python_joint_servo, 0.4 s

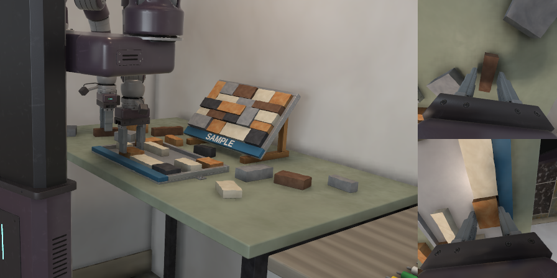R joints -50 73 3 102 5 2 -28, 289 87 41, 0 0 -100, -96 27 0, 48. L joints 26 72 22 59 0 27 -54, 475 390 35, 0 0 -100, 47 88 0, 45. Torso joints 902. Base. Camera -817 -956 413, 80 55 -22, 58 -82 5
right.servo_j([-0.878, 1.279, 0.052, 1.783, 0.080, 0.029, -0.497])
right.gripper.move(0.048)
left.servo_j([0.450, 1.261, 0.387, 1.028, 0.001, 0.467, -0.945])
left.gripper.move(0.045)
torso.move(0.902)
base.move(0.000, 0.000, 0.000)

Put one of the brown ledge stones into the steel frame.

right.servo_j([-0.878, 1.278, 0.085, 1.768, 0.116, 0.011, -0.534])
right.gripper.move(0.035)
left.servo_j([0.449, 1.259, 0.388, 1.029, 0.000, 0.465, -0.945])
